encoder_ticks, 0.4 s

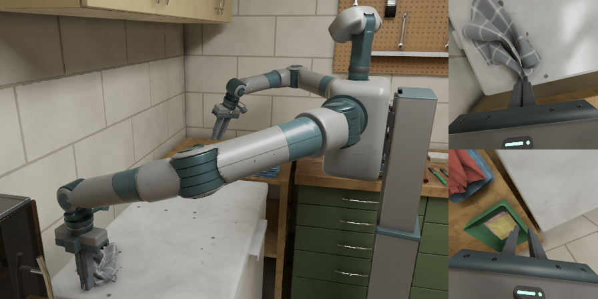R joints 97 49 -100 109 -107 74 -89, 675 -277 190, 38 -1 -93, 44 88 17, 25. L joints 80 60 -100 60 -85 71 -85, 635 626 20, 0 0 -100, -100 -9 0, 3. Torso joints 764. Base. Camera -35 1243 665, 38 -87 -30, -91 -40 1
3157,2610,909,3287,828,2888,1037,25,2964,2729,910,2735,1082,2861,1085,3,764,0,0,2048

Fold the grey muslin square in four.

3157,2600,924,3238,911,2902,1011,25,2978,2735,912,2745,1079,2876,1090,0,764,0,0,2048
